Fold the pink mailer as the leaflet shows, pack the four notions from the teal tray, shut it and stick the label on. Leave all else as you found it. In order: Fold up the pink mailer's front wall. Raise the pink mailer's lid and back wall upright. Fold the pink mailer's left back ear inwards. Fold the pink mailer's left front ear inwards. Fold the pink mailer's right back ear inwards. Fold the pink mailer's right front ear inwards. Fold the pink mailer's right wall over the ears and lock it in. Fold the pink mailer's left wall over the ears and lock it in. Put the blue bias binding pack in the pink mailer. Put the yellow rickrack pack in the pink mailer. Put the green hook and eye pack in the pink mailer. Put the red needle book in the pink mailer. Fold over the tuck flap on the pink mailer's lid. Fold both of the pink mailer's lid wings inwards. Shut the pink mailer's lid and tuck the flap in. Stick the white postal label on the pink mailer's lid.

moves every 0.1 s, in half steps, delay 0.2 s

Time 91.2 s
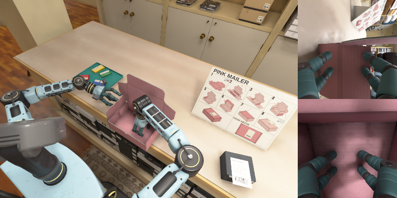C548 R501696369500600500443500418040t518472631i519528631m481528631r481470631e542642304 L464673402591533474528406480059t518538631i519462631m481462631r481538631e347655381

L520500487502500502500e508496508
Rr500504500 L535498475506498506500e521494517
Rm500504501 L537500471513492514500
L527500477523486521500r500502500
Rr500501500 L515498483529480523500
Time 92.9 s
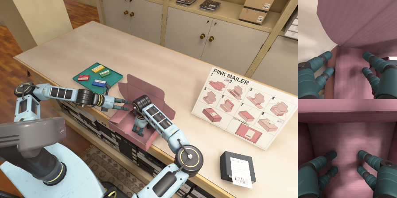C548 R501696369500600500443500418040t518472631i519528631m481528631r481472631e542642305 L474675394567566535573453450053t518534631i519465631m481465631r481539631e364650392

Rt501500500 L504520496515498517500t500495500i500505500m500499500r500495500
L504518496517498517500t500495500i500505500
L504518496519498519500t500495500i500505500r500495500
L502520496521498523500t500495500i500505500r500495500e547488516
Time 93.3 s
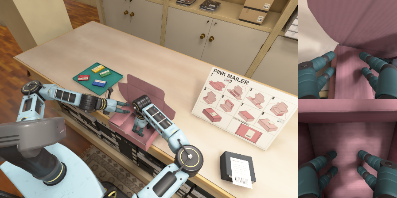C548 R501696369500600500443500418040t519472631i519528631m481528631r481472631e542642305 L474678394560568542577465447043t518529631i519470631m481464631r481538631e369650394

L502522496523498527500t500495500i500505500r500495500e556486514
L502524498525498529500t500495500i500505500r500495500e562488512
L502524498525498529500t500496500i500505500r500495500e562490510
Rt499500500r500501500 L502522498523500527500t500496500i500501500r500499500
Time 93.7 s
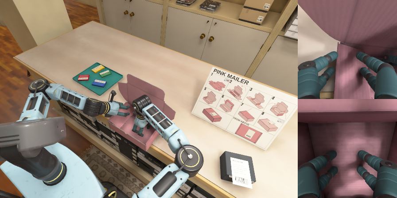C548 R501696369500600500443500418040t519472631i519528631m481528631r481472631e542642305 L474682393549569552581484444032t518523631i519475631m481464631r481535631e378649396

L502522498519500525500t500496500i500499500
L500524500515500523500t500496500
L500520502511500518500t500496500
L500512500508500512500t500496500i500501500
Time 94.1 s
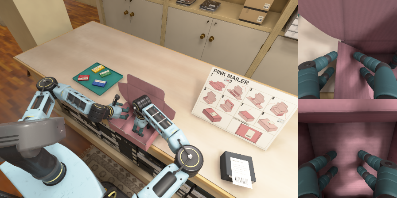C548 R501696369500600500443500418040t518472631i519528631m481528631r481472631e542642305 L474685393539569562583504444029t518518631i519473631m481464631r481534631e387647398

Ri500503501 Lt500496500
Lt500496500
Lt500496500
Lt500496500
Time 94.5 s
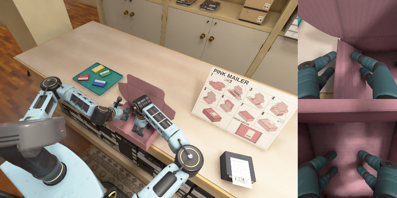C548 R501696369500600500443500418040t518472631i519528631m481528631r481472631e542642305 L474685394535568564582510444024t518513631i519472631m481464631r481534631e389647398

Lt500496500
Lt500496500
Rm500505500 Lt500496500
Lt501500500i500502500m500502500r500498500
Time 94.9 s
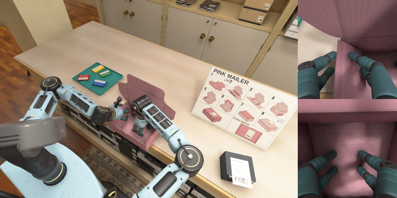C548 R501696369500600500443500418040t518472631i519528631m481528631r481472631e542642305 L474685394535568564582510444019t518508631i519472631m481464631r481534631e389647398

Rt501500500 Lt500493496i500515496m500515498r500485497
L500506500502500504500t500483489i500533486m500534490r500467489
Ri500503501r500500501 L500508502506500508500t500475481i500546473m500546478r500453477
Rm500502501 L498510500508500512500t500479484i500545472m500536480r500461480
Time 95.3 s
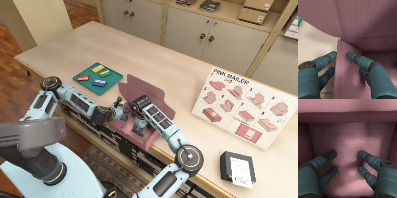C548 R501696369500600500443500418040t519472631i519528631m481530631r481472631e542642305 L473686394534568564582511444010t518502628i519476631m481477629r481525630e389647398

L500510498506502510500t500480486m500530484r500480491
Rm500501501 L498510498504502508500t500481487m500529484r500481492
Rt499500501 L496510500504502508500
Rm500501501 L494512502r500480491
